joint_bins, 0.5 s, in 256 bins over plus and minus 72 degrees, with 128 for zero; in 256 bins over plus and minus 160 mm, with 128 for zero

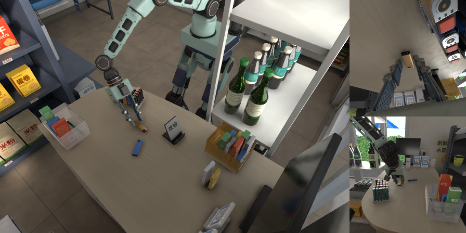R joints 6 58 -3 73 46 59 56, 656 79 35, 7 58 -81, -100 5 -5, 34. Torso joints 380. Base. Camera 1054 640 866, -49 -40 -77, -64 77 0

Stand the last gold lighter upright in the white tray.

77 128 92 113 87 132 190 62 128 128 128 128
